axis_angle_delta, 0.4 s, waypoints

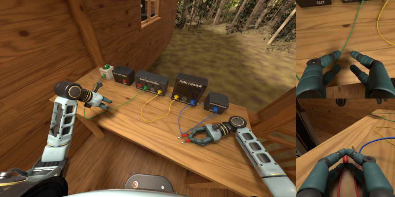R 342 -217 28, -24 89 -39, 97 26 1, 0, tips 19 -4 133, 19 7 133, -19 12 132, -19 -9 132. L 480 279 114, 44 -23 -87, -47 -88 0, 20, tips 19 18 131, 19 -18 131, -19 -18 131, -19 18 131. Base. Camera 130 6 566, 67 5 -74, 8 -100 0

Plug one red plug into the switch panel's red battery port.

right position: 0.1 0.1 0.5; rotation: -0.01 0.69 -0.73 0.7; thumb: 0.0 3.0 -2.2; index: 0.0 -4.4 -3.6; middle: 0.0 -4.6 -3.4; ring: 0.0 4.2 -3.1
left position: 0.0 0.0 0.0; gripper: 1.9; index: 0.0 0.0 0.0; middle: 0.0 0.0 0.0; ring: 0.0 0.0 0.0
base: 0.0 0.0 0.0
